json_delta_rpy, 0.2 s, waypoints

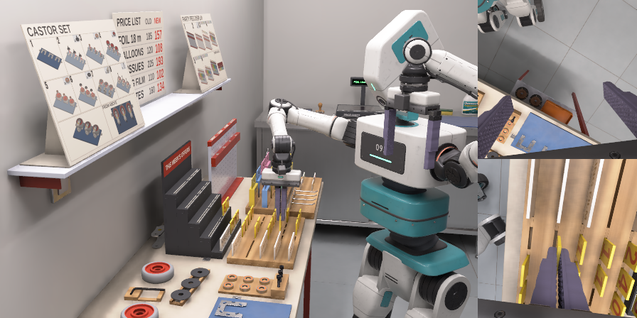R 370 -233 102, 0 0 -100, 78 -63 0, 4. L 330 300 444, 0 0 -100, 0 100 0, 128. Base. Camera 1277 1258 807, -43 -86 -27, -89 45 -1

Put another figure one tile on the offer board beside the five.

{"right": {"position": {"x": 23.0, "y": -19.5, "z": 28.6}, "rotation": {"roll": -1.1, "pitch": 0.1, "yaw": -0.1}, "grip": 0.00}, "left": {"position": {"x": 0.1, "y": 0.0, "z": -0.1}}, "base": {"forward": 0.0, "left": -0.1, "turn_left": 0.0}}
